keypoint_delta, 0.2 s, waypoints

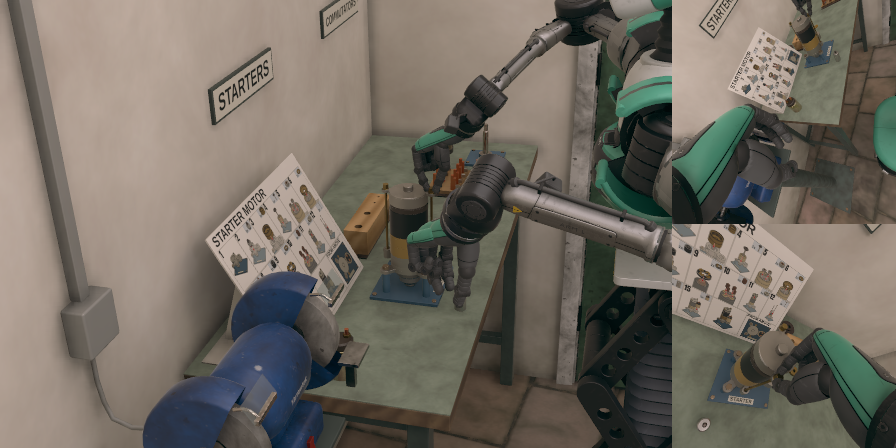R 152 714 1630, -1 100 0, -84 -1 55, 0, tips 15 37 125, 16 56 126, 7 45 63, -10 43 56, -22 42 51. L 124 613 1045, 0 100 1, 38 1 -92, 24, tips 15 -27 124, 23 -67 125, 6 -66 125, -10 -41 66, -21 -39 60. Base. Camera 956, -2 44 90, 100 5 0

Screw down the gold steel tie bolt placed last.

R498501501500499497505499503t506530486i505474487m500500500r500500500l500499500 L499500501503500495499500503t500500500i500500500m500500500l500500500 B500501500
